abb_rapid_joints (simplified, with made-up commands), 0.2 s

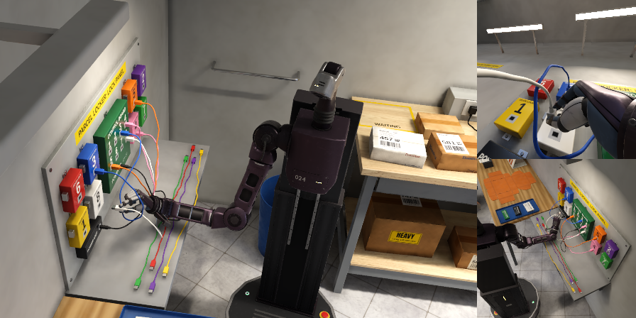R joints 21 5 89 83 114 -62 -117, 344 -572 1027, 80 -60 0, 1 1 100, 2, tips 13 28 105, 13 49 106, 6 38 52, -8 35 47, -18 35 43. Torso joints 741. Base. Camera 1429 54 2152, -79 -18 -59, -28 96 8
MoveAbsJ [20.5,5.1,89.2,83.0,113.7,-62.1,-117.1], v10, fine, tool0;
g_MoveTo 2.4;
Set_thumb [12.7,28.2,104.6];
Set_index [13.1,49.0,105.9];
Set_middle [5.7,37.6,52.4];
Set_ring [-8.3,35.3,46.9];
Set_little [-18.4,34.9,42.6];
Set_torso [741.4];
Set_base [0.0,0.0,0.0];

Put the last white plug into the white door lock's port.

MoveAbsJ [21.3,8.4,89.3,78.5,113.6,-62.1,-118.7], v100, fine, tool0;
g_MoveTo 0.0;
Set_thumb [15.5,40.2,100.6];
Set_index [14.7,38.0,102.3];
Set_middle [5.7,37.7,52.4];
Set_ring [-9.1,36.1,47.0];
Set_little [-18.1,34.9,42.6];
Set_base [0.1,-0.2,0.0];
